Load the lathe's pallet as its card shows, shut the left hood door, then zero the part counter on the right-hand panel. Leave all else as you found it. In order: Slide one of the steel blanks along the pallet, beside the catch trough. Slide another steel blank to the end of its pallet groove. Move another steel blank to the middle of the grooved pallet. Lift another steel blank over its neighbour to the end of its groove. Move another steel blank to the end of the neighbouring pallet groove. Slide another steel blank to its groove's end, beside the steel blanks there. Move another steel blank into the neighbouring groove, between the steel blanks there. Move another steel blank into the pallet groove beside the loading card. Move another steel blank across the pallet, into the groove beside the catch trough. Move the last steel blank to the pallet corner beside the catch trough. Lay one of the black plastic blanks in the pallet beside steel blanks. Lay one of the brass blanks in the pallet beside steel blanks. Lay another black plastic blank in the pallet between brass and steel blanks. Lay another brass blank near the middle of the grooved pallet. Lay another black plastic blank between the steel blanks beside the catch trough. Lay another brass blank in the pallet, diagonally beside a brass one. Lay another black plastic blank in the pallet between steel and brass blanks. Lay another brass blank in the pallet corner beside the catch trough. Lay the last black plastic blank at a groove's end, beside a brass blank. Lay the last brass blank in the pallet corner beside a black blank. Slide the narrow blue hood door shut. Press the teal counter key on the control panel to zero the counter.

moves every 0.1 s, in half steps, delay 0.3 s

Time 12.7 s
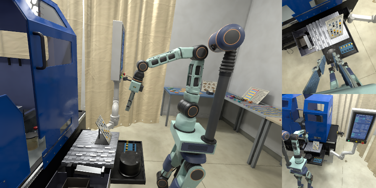C515 R485583466476597504510499599030e585488472

hold
hold
R499500498
R493506493501500502500
R485512486501500504500
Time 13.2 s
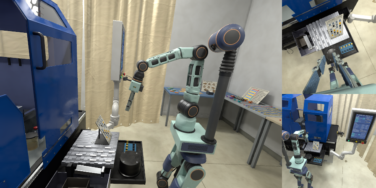C515 R485583467477597504510498600030e584488472

R474524469501502509500
R463536453500504514500
R460544438502504521500
R465548427502504525500
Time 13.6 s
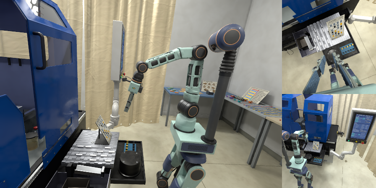C515 R481586463474596505511498599030e582488471

R476548418504506527500
R485546414503506529500
R494542420502504528500
R501534430500504524500
